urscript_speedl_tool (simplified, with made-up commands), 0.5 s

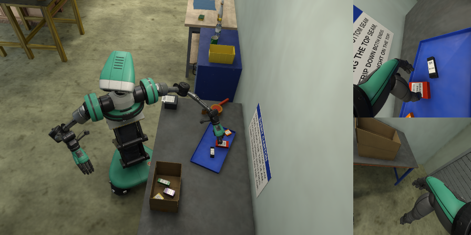R -515 1378 776, 0 100 0, 65 0 -76, 96, tips 15 -10 123, 21 104 124, 4 104 126, -12 105 122, -28 103 103. L 366 1565 1126, 16 99 5, -32 0 95, 66, tips 15 -6 125, 24 -87 125, 7 -87 125, -10 -40 66, -21 -39 59. Base. Camera 2457, 2 76 65, 100 -3 0

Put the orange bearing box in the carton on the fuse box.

right: speedl(in_tool([0.000, 0.000, 0.000, 0.00, 0.00, 0.00]), a=5)
right: rq_move(0)
right: set_thumb([0.000, 0.000, 0.000])
right: set_index([0.000, 0.000, 0.000])
right: set_middle([0.000, 0.000, 0.000])
right: set_ring([0.000, 0.000, 0.000])
right: set_little([0.000, 0.000, 0.000])
left: speedl(in_tool([-0.180, 0.116, 0.104, -0.06, 0.00, -0.29]), a=5)
left: rq_move(80)
left: set_thumb([0.000, 0.000, 0.000])
left: set_index([0.000, 0.000, 0.000])
left: set_middle([0.000, 0.000, 0.000])
left: set_ring([0.000, 0.000, 0.000])
left: set_little([0.000, 0.000, 0.000])
set_base([0.000, 0.000, 0.000])
